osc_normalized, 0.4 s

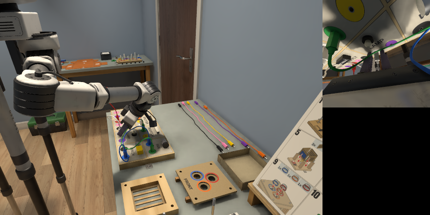R 490 -128 842, -51 29 -81, -49 -87 0, 23. Base. Camera 455 -869 1285, 25 87 -43, 96 -28 -3

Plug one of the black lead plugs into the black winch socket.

[0.076, -0.017, 0.357, -0.009, -0.005, 0.007, 0.58, 0.000, 0.000, 0.000]
